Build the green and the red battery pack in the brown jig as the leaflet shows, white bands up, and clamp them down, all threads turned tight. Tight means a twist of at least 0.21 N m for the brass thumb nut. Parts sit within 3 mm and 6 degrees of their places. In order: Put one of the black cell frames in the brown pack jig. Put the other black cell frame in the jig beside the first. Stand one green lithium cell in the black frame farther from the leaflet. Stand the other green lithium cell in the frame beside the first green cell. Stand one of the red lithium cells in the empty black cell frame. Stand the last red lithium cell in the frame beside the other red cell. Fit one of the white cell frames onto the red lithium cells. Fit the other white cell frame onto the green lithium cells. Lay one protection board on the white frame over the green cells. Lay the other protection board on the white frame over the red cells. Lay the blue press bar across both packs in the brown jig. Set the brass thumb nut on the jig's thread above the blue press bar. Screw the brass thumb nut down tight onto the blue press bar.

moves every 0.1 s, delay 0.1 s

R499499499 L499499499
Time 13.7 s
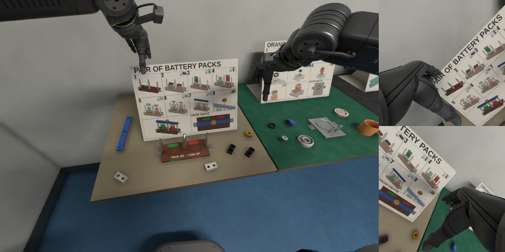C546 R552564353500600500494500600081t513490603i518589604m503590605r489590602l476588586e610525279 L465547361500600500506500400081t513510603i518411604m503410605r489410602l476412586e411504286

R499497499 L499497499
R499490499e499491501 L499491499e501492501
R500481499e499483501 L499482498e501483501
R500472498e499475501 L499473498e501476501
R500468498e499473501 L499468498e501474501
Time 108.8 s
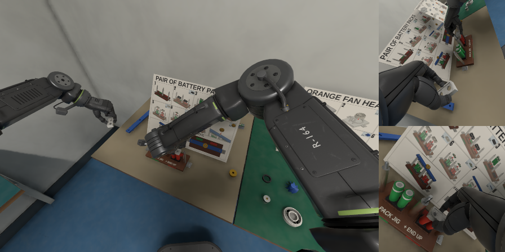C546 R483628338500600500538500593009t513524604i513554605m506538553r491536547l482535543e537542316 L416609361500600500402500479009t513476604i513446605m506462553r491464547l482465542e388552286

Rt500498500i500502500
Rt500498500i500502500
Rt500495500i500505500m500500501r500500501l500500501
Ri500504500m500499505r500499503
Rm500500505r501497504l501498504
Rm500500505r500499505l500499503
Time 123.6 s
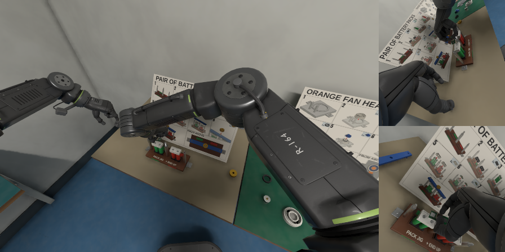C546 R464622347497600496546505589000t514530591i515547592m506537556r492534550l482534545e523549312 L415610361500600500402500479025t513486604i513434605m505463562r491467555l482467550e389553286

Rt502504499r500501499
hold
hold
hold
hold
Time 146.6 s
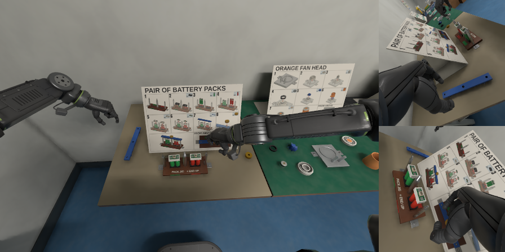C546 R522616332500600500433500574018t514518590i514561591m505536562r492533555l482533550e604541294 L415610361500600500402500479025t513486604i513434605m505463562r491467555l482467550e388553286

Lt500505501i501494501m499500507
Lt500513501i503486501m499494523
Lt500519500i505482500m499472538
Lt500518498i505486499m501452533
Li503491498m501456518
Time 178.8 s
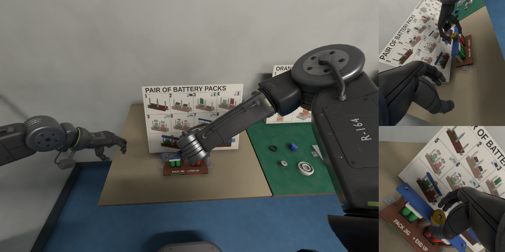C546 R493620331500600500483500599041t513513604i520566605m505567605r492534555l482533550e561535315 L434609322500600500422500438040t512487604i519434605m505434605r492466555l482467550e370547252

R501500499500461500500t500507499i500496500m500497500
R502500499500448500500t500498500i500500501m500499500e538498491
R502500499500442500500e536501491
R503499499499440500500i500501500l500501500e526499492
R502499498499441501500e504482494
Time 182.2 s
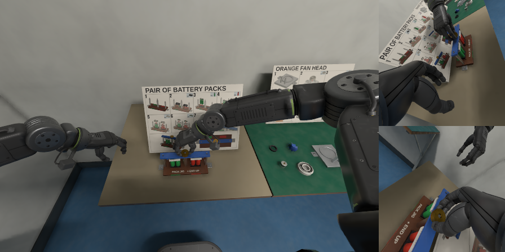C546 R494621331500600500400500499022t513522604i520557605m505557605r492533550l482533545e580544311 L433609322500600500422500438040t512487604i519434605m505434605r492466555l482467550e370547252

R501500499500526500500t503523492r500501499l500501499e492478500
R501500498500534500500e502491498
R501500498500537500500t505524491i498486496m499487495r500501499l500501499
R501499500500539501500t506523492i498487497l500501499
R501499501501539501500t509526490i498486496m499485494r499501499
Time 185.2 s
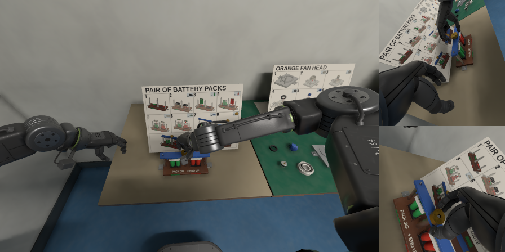C546 R494618331500600500442500581042t512512604i520567605m505566605r492534553l482533548e581551311 L433609322500600500422500438040t512487604i519434605m505434605r492466555l482467550e370547252

R524463485500503500500r500500502l500500501e524474487
R536467479500505500500l500500501
R542473475500505500500
R540480476500505500500r500500501
R534485480499504500500
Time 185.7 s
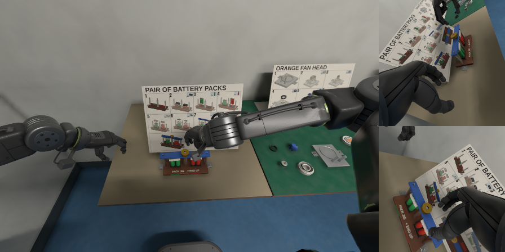C546 R505604324500600501446499584044t513511605i520567605m505568605r492534555l482532550e594543303 L433609322500600500422500438040t512487604i519434605m505434605r492466555l482467550e370547252

R521491487
hold
hold
R501500499500500499500
hold
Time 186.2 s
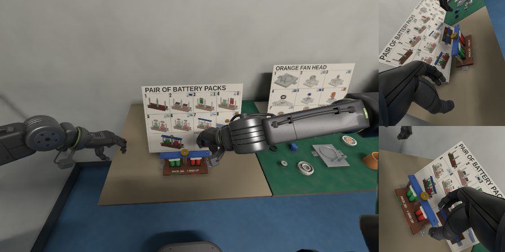C546 R512601320500600500449500586044t513511605i520567605m505568605r492534555l482532550e599542299 L433609322500600500422500438040t512487604i519434605m505434605r492466555l482467550e370546252

hold
hold
hold
hold
hold
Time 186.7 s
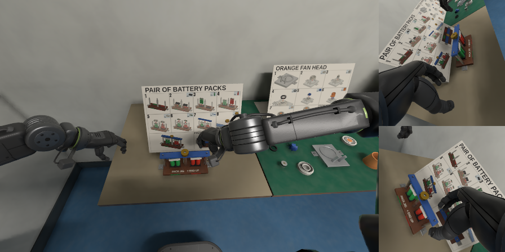C546 R512602320500600500449500586044t513511605i520567605m505568605r492534555l482532550e599542299 L433609322500600500422500438040t512487604i519434605m505434605r492466555l482467550e370546252

hold
hold
hold
hold
hold
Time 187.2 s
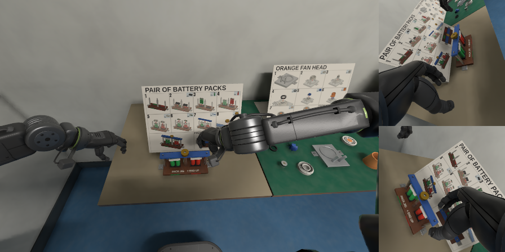C546 R512602320500600500449500586044t513511605i520567605m505568605r492534555l482532550e599542299 L433609322500600500422500438040t512487604i519434605m505434605r492466555l482467550e370546252

done
